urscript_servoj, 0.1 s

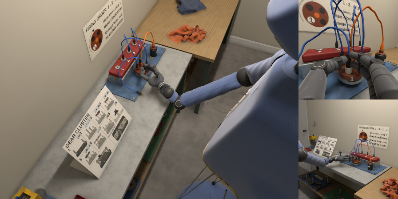R joints 26 28 -74 77 63 -20 133, 897 -214 884, 99 -13 2, -13 -99 -4, 6, tips 0 -14 175, 15 13 177, -15 17 177. Torso joints 923. Base. Camera 3 592 2148, 43 -41 -80, -69 -72 -1
servoj([0.4624, 0.4905, -1.2881, 1.3386, 1.1052, -0.3496, 2.3130])
rq_move(245)
set_thumb([0.000, -0.014, 0.175])
set_index([0.015, 0.013, 0.177])
set_middle([-0.015, 0.017, 0.177])
set_torso([0.923])
set_base([0.000, 0.000, 0.0000])

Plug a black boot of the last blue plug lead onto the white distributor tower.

servoj([0.4619, 0.4902, -1.2874, 1.3375, 1.1062, -0.3473, 2.3145])
rq_move(255)
set_thumb([0.000, -0.012, 0.173])
set_index([0.015, 0.013, 0.176])
set_middle([-0.015, 0.015, 0.175])
set_base([0.000, 0.000, -0.0002])
